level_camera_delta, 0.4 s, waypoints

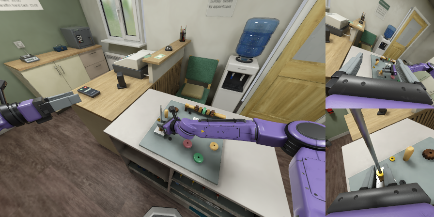R -9 503 413, -55 57 60, 74 0 68, 23. L -326 242 322, 67 11 73, 72 -32 -61, 94. Base. Camera 607, 0 68 73, 100 0 0

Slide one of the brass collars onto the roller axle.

R500501500499500500516 L501500500 B500500500
